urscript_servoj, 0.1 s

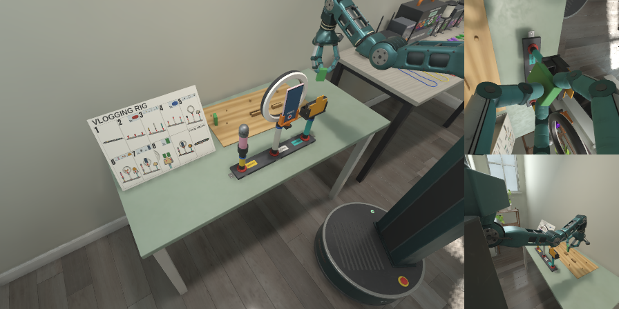R joints 58 63 54 -7 -106 -150, 383 -437 295, 0 47 -89, 1 89 47, 22, tips 0 -6 144, 22 13 152, -22 13 151. Torso joints 699. Base. Camera 788 500 846, -2 -65 -76, -100 3 0
servoj([1.0096, 1.0924, 0.9425, -0.1207, -1.8517, -2.6177])
rq_move(218)
set_thumb([0.000, -0.006, 0.144])
set_index([0.022, 0.013, 0.152])
set_middle([-0.022, 0.013, 0.151])
set_torso([0.699])
set_base([0.000, 0.000, 0.0000])

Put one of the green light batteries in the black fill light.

servoj([0.9291, 1.0477, 1.0297, -0.1017, -1.8939, -2.7001])
rq_move(248)
set_thumb([0.000, -0.002, 0.142])
set_index([-0.008, -0.004, 0.133])
set_middle([0.008, -0.004, 0.133])
set_base([0.000, 0.000, 0.0002])
